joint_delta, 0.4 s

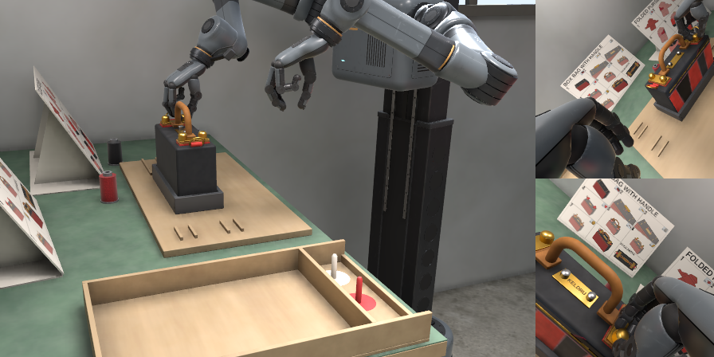R joints 103 63 -112 114 58 -56 98, 623 -136 193, -1 0 -100, 98 -19 -1, 10, tips 15 32 123, 25 59 124, 6 58 124, -13 40 61. L joints 38 63 -14 109 76 -82 4, 599 266 288, -1 1 -100, -82 57 1, 22, tips 17 -27 124, 25 -66 125, 6 -66 125, -13 -41 66. Torso joints 701. Base. Camera 1334 1163 519, -57 -76 -32, -80 60 1

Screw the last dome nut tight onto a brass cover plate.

R505421521453581343684490t505529488i499486494m500486493r500501497 L500499499499499501500501t500500500i500500499m500500500r500500500 B500500500
